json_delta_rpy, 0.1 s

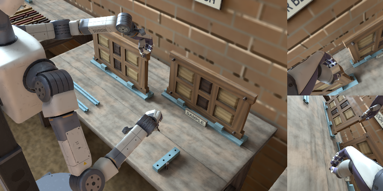R 461 -341 78, 40 -12 -91, 67 72 19, 5, tips 16 34 124, 24 54 125, 6 56 126, -10 42 56, -22 41 51. L 667 -96 284, -1 -14 -99, -100 7 0, 21, tips 15 -28 125, 21 -64 125, 4 -64 126, -12 -64 121, -27 -64 109. Base. Camera -273 -920 1098, 56 50 -66, 67 -74 1

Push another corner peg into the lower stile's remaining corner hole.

{"right": {"position": {"x": 5.3, "y": 12.5, "z": -1.8}, "rotation": {"roll": -2.5, "pitch": -1.9, "yaw": 2.3}, "grip": 0.00}, "left": {"grip": 0.07}}
